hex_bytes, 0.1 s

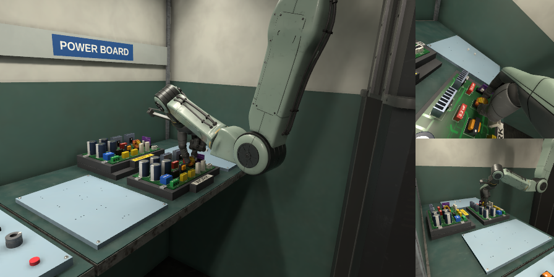R -50 314 954, 2 100 3, 61 -4 79, 2, tips 20 41 148, 21 71 150, 8 54 76, -13 52 68. Camera 370, 1 24 97, 100 -4 0

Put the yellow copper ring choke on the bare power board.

801801819800800800FFF800800800800800800800800800800800800
